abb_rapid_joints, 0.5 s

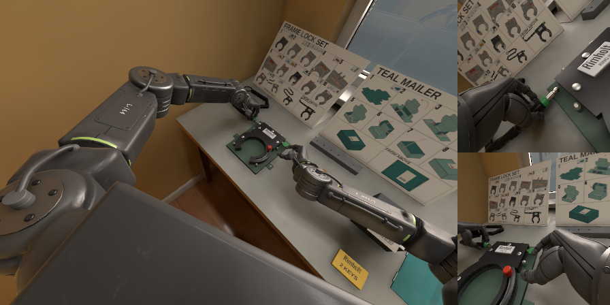R joints 52 39 -88 114 -5 -60 144, 509 -23 848, 34 68 -65, 89 -46 -2, 21, tips 13 16 105, 13 62 105, 6 36 62, -8 34 56, -18 33 50. L joints 79 29 -109 61 86 -28 10, 663 156 806, 0 0 -100, -88 48 0, 12, tips 13 -26 105, 19 -52 105, 0 -49 104, -8 -36 47, -18 -35 43. Torso joints 711. Base. Camera 118 28 1368, 49 22 -84, 40 -91 0
T_ROB_R: MoveAbsJ [51.6,38.8,-88.5,114.4,-4.7,-60.1,143.9], vmax, fine, tool0;
T_ROB_R: g_MoveTo 20.7;
T_ROB_R: Set_thumb [12.9,16.0,104.7];
T_ROB_R: Set_index [12.7,62.4,105.3];
T_ROB_R: Set_middle [5.5,36.4,62.3];
T_ROB_R: Set_ring [-8.1,34.2,55.6];
T_ROB_R: Set_little [-17.8,33.0,50.2];
T_ROB_L: MoveAbsJ [79.1,28.8,-108.5,61.4,86.1,-27.8,9.6], vmax, fine, tool0;
T_ROB_L: g_MoveTo 12.3;
T_ROB_L: Set_thumb [13.2,-25.6,104.5];
T_ROB_L: Set_index [19.0,-51.9,104.7];
T_ROB_L: Set_middle [-0.1,-49.1,104.2];
T_ROB_L: Set_ring [-8.0,-35.6,47.2];
T_ROB_L: Set_little [-18.4,-35.3,42.8];
Set_torso [711.5];
Set_base [0.0,0.0,0.0];

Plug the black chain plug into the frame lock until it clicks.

T_ROB_R: g_MoveTo 21.1;
T_ROB_R: Set_thumb [13.0,16.2,104.6];
T_ROB_R: Set_index [12.5,62.6,105.3];
T_ROB_R: Set_middle [5.5,36.4,62.4];
T_ROB_R: Set_little [-17.6,33.1,50.2];
T_ROB_L: MoveAbsJ [78.8,29.0,-107.9,62.0,87.0,-27.7,6.4], vmax, fine, tool0;
T_ROB_L: g_MoveTo 0.0;
T_ROB_L: Set_thumb [13.2,-54.6,91.5];
T_ROB_L: Set_index [17.7,-38.8,100.0];
T_ROB_L: Set_middle [3.8,-35.6,97.1];
T_ROB_L: Set_ring [-8.1,-34.9,47.7];
T_ROB_L: Set_little [-18.1,-35.3,42.7];
Set_base [0.0,0.1,0.0];
